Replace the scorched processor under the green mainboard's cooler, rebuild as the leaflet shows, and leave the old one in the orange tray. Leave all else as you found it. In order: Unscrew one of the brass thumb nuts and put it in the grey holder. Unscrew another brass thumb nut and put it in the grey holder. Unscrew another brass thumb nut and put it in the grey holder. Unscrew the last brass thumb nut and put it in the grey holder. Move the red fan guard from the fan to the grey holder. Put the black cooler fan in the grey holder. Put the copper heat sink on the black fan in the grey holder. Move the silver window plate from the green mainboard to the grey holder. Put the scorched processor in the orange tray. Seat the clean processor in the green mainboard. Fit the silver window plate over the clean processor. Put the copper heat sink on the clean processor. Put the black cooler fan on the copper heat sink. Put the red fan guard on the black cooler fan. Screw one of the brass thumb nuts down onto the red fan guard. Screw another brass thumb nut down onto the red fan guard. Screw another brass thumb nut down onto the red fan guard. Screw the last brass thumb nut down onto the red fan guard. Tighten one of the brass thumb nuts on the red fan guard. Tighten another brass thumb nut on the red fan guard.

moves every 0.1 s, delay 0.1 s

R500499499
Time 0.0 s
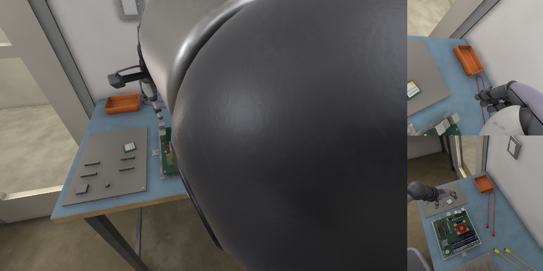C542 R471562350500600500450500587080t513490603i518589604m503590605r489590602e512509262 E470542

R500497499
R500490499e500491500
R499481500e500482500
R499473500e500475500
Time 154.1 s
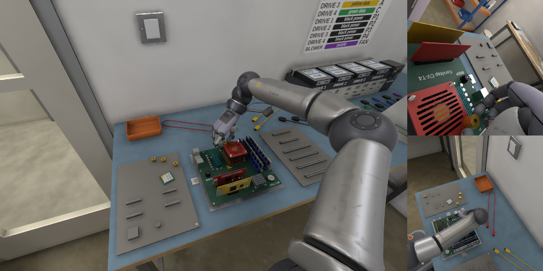C542 R520602355501600500416501446011t514523591i514556592m505537562r491534555e571550308 E470542

R498499499500562501500e545548473
R499499500500554501500
R500498501501541501500
R499498500500529501500
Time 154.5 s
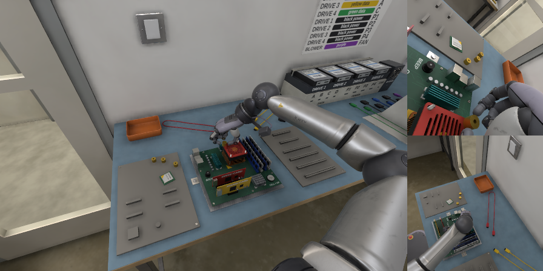C542 R520602355501600500401501517011t514523591i514556592m505537562r491534555e588564298 E470542

R499499500500516500500
hold
hold
hold
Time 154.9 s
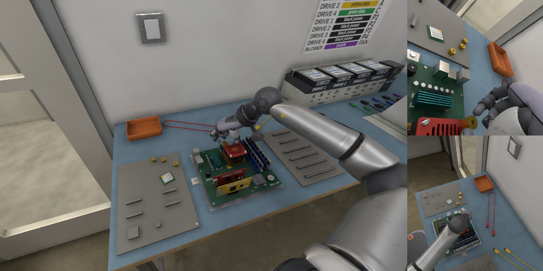C542 R520602356500600500407500536011t514523591i514556592m505537562r491534555e591570295 E470542

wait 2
R500500499t501505500i501494500
R500501499500499500500
Rt500504500i501494500
Rt500497500i501494500
R499500499t500498499i500498498
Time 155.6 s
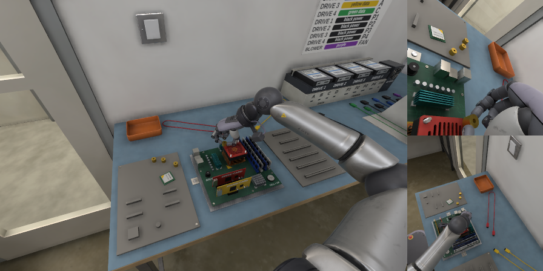C542 R520602356500600500406500535004t515527591i515551593m505537562r491534555e591570295 E470542

R499500499500498500500t501503498i501495497m500500499r500500499
R499500499500491500500t500508497i501492495m500500497r500500497
R499499499500481500500t501508496i502491495e494490507
R499499498500468500500t501508497i502490495m500500497
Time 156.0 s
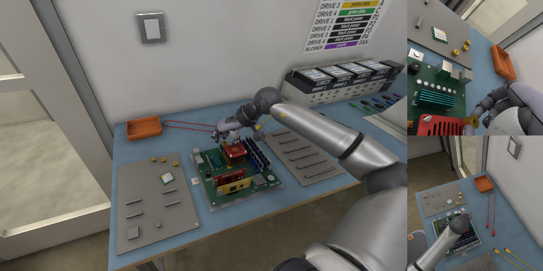C542 R520603356500600500404500529004t515527590i515549591m505537560r491534554e590570295 E470542

R499499498500456500500t501508497m500500497r500500498
R499499498500444500500r500500498
R499500497500436500500m500500497r500500498
R499500497500431500500r500500498
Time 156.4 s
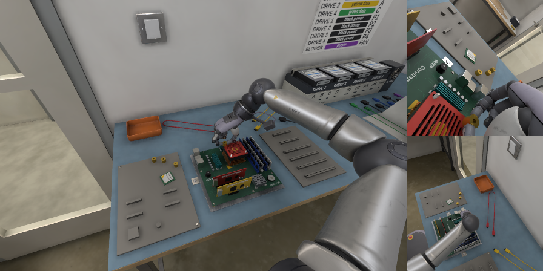C542 R520602355501600500403501474003t515527590i516549592m505537557r491534551e584561301 E470542

R499500497500429500500
R500500497500429500500i502489494m500500498r500501498
R500500497499429500500
R501500497499429499500
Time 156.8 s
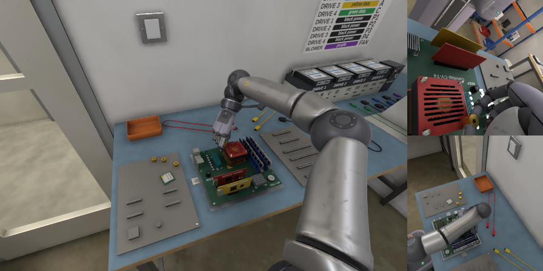C542 R519602355500600501457500410003t515527590i518549592m505537554r491535549e566554313 E470542

R502499497500429499500m500501499r500501498e464489509
R502499498500429499500e471480501
R502499499500429499500e474467492
R502499499500429499500e479460486
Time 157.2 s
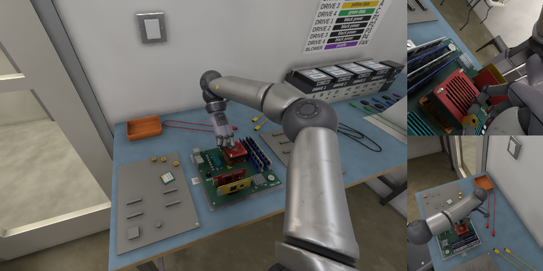C542 R520603354500600500542500409003t514527590i520548592m505538553r491536547e552550317 E470542

R503499500500429500500
R502499501500429500500e508474483
R502499501500430500500t503509496
R502499501500430500500
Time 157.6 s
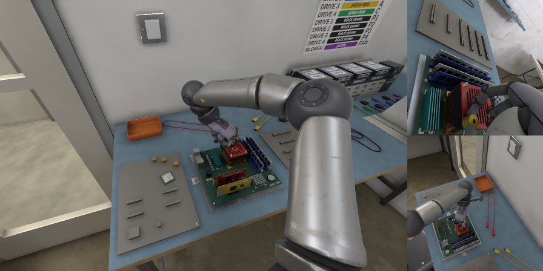C542 R521602354500600500596500474003t514527590i520548592m505538553r491536547e549538312 E470542

R501499502500430500500
R500499502500429500500
R500499502500429500500
R498500501500429500500e564537480
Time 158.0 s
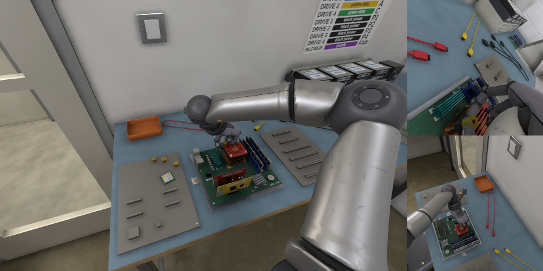C542 R521602355500600500582500557004t515526590i520547592m505538553r491536547e562536306 E470542

R497500501500429500500e568570484
R496500500500430500500e561593485
R497499500500431500500t504509496i497490494e546590482
R498499500501438500500
